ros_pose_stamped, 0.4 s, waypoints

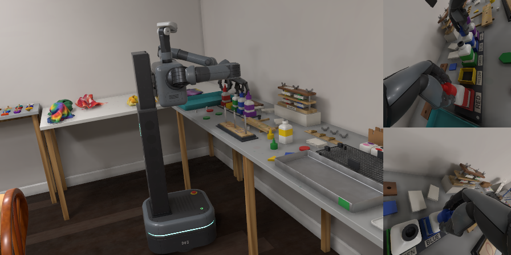R 529 58 132, 0 0 -100, 75 -66 0, 28, tips 17 24 124, 26 69 125, 6 67 124, -14 43 56. L 492 317 131, 0 0 -100, -76 65 0, 27, tips 17 -23 123, 25 -67 125, 6 -67 124, -13 -41 57. Base. Camera -246 -2224 669, 17 94 -29, 97 -21 -10
right_pose: {position: {x: 0.5293, y: 0.0584, z: 0.1325}, orientation: {x: 0.911, y: 0.412, z: 0.001, w: 0.002}}
right_gripper: {position: 0.0281}
right_thumb: {thumb_x: 0.0167, thumb_y: 0.0238, thumb_z: 0.1237}
right_index: {index_x: 0.0255, index_y: 0.0693, index_z: 0.1250}
right_middle: {middle_x: 0.0056, middle_y: 0.0674, middle_z: 0.1245}
right_ring: {ring_x: -0.0135, ring_y: 0.0427, ring_z: 0.0565}
left_pose: {position: {x: 0.4921, y: 0.3174, z: 0.1306}, orientation: {x: -0.416, y: 0.909, z: -0.002, w: 0.001}}
left_gripper: {position: 0.0275}
left_thumb: {thumb_x: 0.0167, thumb_y: -0.0231, thumb_z: 0.1234}
left_index: {index_x: 0.0253, index_y: -0.0668, index_z: 0.1249}
left_middle: {middle_x: 0.0056, middle_y: -0.0673, middle_z: 0.1244}
left_ring: {ring_x: -0.0134, ring_y: -0.0414, ring_z: 0.0574}
base: {forward: 0.0000, left: 0.0000, turn_left: 0.000}

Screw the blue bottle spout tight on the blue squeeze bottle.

right_pose: {position: {x: 0.5288, y: 0.0580, z: 0.1326}, orientation: {x: 0.817, y: 0.577, z: 0.002, w: 0.002}}
right_gripper: {position: 0.0340}
right_thumb: {thumb_x: 0.0167, thumb_y: 0.0212, thumb_z: 0.1238}
right_index: {index_x: 0.0256, index_y: 0.0720, index_z: 0.1250}
right_middle: {middle_x: 0.0056, middle_y: 0.0699, middle_z: 0.1245}
right_ring: {ring_x: -0.0134, ring_y: 0.0427, ring_z: 0.0564}
left_pose: {position: {x: 0.4928, y: 0.3189, z: 0.1292}, orientation: {x: -0.077, y: 0.997, z: 0.002, w: 0.000}}
left_gripper: {position: 0.0129}
left_thumb: {thumb_x: 0.0183, thumb_y: -0.0388, thumb_z: 0.1195}
left_index: {index_x: 0.0243, index_y: -0.0568, index_z: 0.1221}
left_middle: {middle_x: 0.0056, middle_y: -0.0595, middle_z: 0.1216}
left_ring: {ring_x: -0.0134, ring_y: -0.0424, ring_z: 0.0564}
